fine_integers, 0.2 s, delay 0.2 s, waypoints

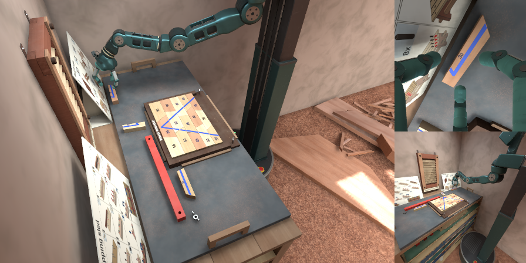R 746 -156 109, 12 -4 -99, -99 1 -12, 58, tips 0 -37 153, 32 18 153, -32 19 153. Base. Camera 752 1002 872, -27 -64 -72, -92 38 1
74639,-15593,10892,-21648,21884,-1738,5772,0,-3738,15251,3193,1843,15284,-3225,1862,15277,0,0,0

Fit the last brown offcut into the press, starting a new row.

74125,-15464,10539,-21629,21867,-1777,5740,0,-3727,15220,3239,1897,15271,-3190,1811,15219,26,0,1
